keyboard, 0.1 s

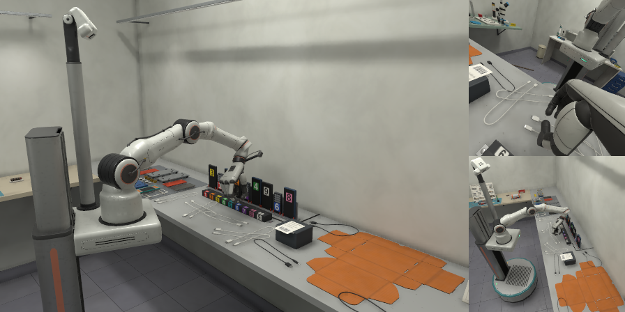R 25 652 1730, 21 96 -16, -63 1 -78, 3, tips 25 48 154, 25 84 157, 9 62 105, -14 57 94, -31 56 85. Base. Camera 1538, 0 24 97, 100 1 0

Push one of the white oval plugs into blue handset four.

> f12
